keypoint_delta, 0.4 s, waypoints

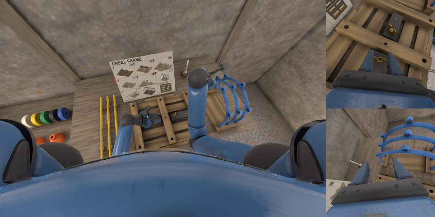R 247 467 416, 53 64 56, 57 22 -79, 66. L -41 699 285, 62 70 35, 49 1 -87, 39. Base. Head 0 63. Camera 774, 0 89 45, 100 0 0

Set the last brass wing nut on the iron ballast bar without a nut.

R500500500 L499504502485497534522498467 B500500500 E499500
